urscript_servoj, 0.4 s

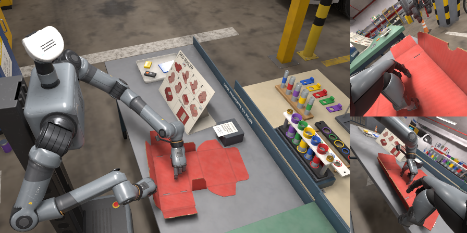R joints -37 31 -3 139 48 -59 -19, 339 -233 115, 0 17 -98, 84 53 9, 41, tips 17 9 124, 27 88 125, 6 44 75, -13 41 66. L joints 40 17 -60 75 68 -52 -38, 503 -82 18, -5 -1 -100, -7 100 -1, 39, tips 18 -9 123, 27 -84 125, 6 -44 75, -13 -40 67. Torso joints 766. Base. Camera 327 -996 1353, 13 69 -71, 98 -19 0
servoj([-0.6462, 0.5440, -0.0491, 2.4317, 0.8312, -1.0304, -0.3303]) # right
rq_move(147) # right
set_thumb([0.017, 0.009, 0.124]) # right
set_index([0.027, 0.088, 0.125]) # right
set_middle([0.006, 0.044, 0.075]) # right
set_ring([-0.013, 0.041, 0.066]) # right
servoj([0.6954, 0.3011, -1.0413, 1.3098, 1.1881, -0.9091, -0.6639]) # left
rq_move(153) # left
set_thumb([0.018, -0.009, 0.123]) # left
set_index([0.027, -0.084, 0.125]) # left
set_middle([0.006, -0.044, 0.075]) # left
set_ring([-0.013, -0.040, 0.067]) # left
set_torso([0.766])
set_base([0.000, 0.000, 0.0000])

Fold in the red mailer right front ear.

servoj([-0.7495, 0.5351, 0.0745, 2.4282, 0.9305, -1.0041, -0.3363]) # right
rq_move(159) # right
set_thumb([0.017, 0.009, 0.123]) # right
set_index([0.027, 0.084, 0.125]) # right
set_middle([0.006, 0.044, 0.074]) # right
set_ring([-0.013, 0.041, 0.067]) # right
servoj([0.6907, 0.2851, -1.0484, 1.2624, 1.2074, -0.8970, -0.7046]) # left
rq_move(192) # left
set_thumb([0.016, -0.013, 0.123]) # left
set_torso([0.765])
set_base([0.000, 0.000, -0.0002])
